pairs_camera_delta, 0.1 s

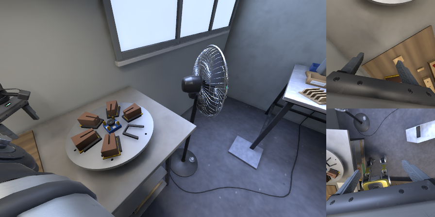R 289 -42 150, 0 76 65, 88 31 -36, 110. L -537 68 469, 0 76 65, 0 65 -76, 86. Base. Head 28 41. Camera 1352, 0 -76 -65

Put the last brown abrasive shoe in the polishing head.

R: position x=+0 y=+0 z=+0 rotation rx=+0.0 ry=+0.0 rz=-0.1 | L: position x=-56 y=+27 z=-24 rotation rx=-0.2 ry=-5.7 rz=-4.6 | base forward=+0 left=+0 turn_left=+0.0 | head pan=-0.1 tilt=+0.0
